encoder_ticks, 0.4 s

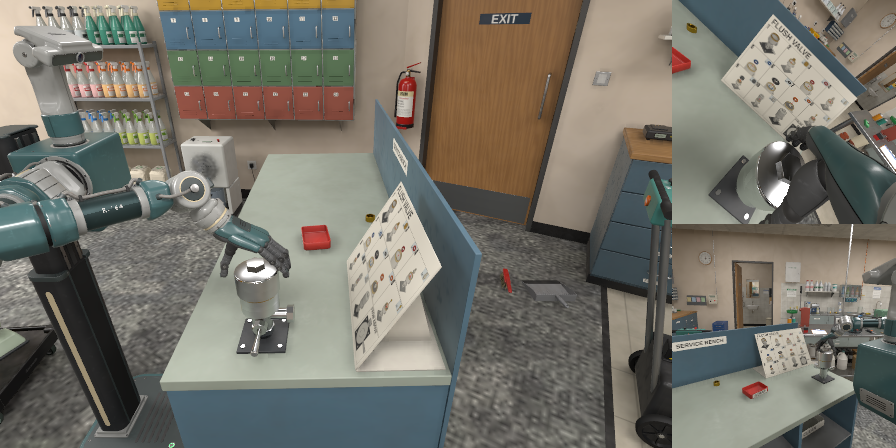R joints 123 69 -119 118 76 -58 44, 522 -235 187, 0 0 -100, 99 16 0, 96, tips 15 -18 120, 21 111 121, 4 111 123, -13 112 119, -28 110 99. Torso joints 693. Base. Camera 701 -906 648, -1 89 -46, 100 0 -1
3443,2832,695,3388,2907,1387,2554,96,15,-18,120,21,111,121,4,111,123,-13,112,119,-28,110,99,693,0,0,2048

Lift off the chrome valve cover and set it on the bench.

3374,2690,765,3394,2790,1043,3173,96,15,-18,120,21,111,121,4,111,123,-13,111,119,-29,110,98,693,0,0,2048
